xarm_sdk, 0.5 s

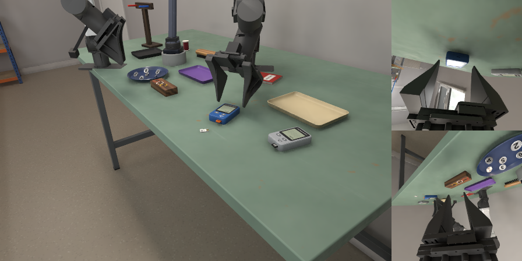R 330 -63 106, -19 66 -73, -97 -26 2, 30. L 429 285 32, 63 -26 -73, 39 92 1, 72. Camera 1083 351 326, -84 -22 -50, -22 97 -5
right.set_servo_cartesian([330.2, -63.0, 105.7, 178.8, 43.1, -75.8])
right.set_gripper_position(340)
left.set_servo_cartesian([428.9, 284.6, 32.4, 179.3, 43.4, 156.4])
left.set_gripper_position(818)

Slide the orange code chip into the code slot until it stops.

right.set_servo_cartesian([330.4, -62.9, 105.6, 178.8, 43.1, -75.8])
left.set_servo_cartesian([393.6, 304.4, 78.1, 178.6, 43.9, 157.0])
